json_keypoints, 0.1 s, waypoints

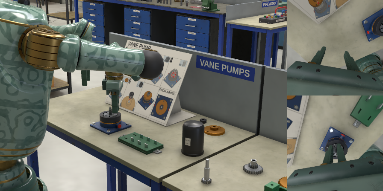R 445 -5 74, 0 0 -100, -59 -81 0, 13. L 428 221 131, 0 0 -100, -55 -84 0, 60. Base. Camera -284 -1441 659, 48 82 -31, 86 -51 0
{"right": {"points": [445.2, -5.2, 193.6, 455.3, 8.3, 73.6, 435.6, -18.7, 73.6]}, "left": {"points": [428.2, 221.5, 250.9, 406.2, 187.7, 131.1, 449.8, 254.4, 130.7]}, "base": [0.0, 0.0, 0.000]}

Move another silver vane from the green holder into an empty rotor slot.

{"right": {"points": [442.0, -27.2, 210.1, 453.4, -14.9, 90.1, 430.8, -39.5, 90.1]}, "left": {"points": [428.7, 220.8, 251.0, 405.9, 187.2, 131.1, 449.9, 254.8, 130.9]}, "base": [0.1, 0.4, 0.000]}
